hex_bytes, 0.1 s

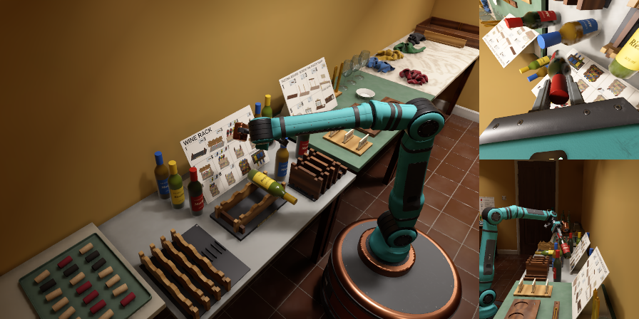R 118 818 1131, 15 67 73, -15 74 -65, 29. Base. Camera 1085, 1 64 77, 100 -1 0

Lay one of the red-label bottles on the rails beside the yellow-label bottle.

81C89F7378DF6FA76AFFF800800800
